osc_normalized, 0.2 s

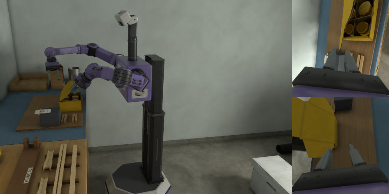R 573 -221 189, -5 58 -81, 100 7 -1, 50. L 457 66 187, 61 -41 -68, -70 12 -71, 27. Base. Camera 522 1765 741, -29 -89 -34, -95 30 2

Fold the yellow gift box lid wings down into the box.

[0.000, 0.000, 0.000, 0.000, 0.000, 0.000, -0.07, 0.071, -0.078, -0.074, 0.013, -0.004, -0.017, 0.43, 0.000, 0.000, 0.000]
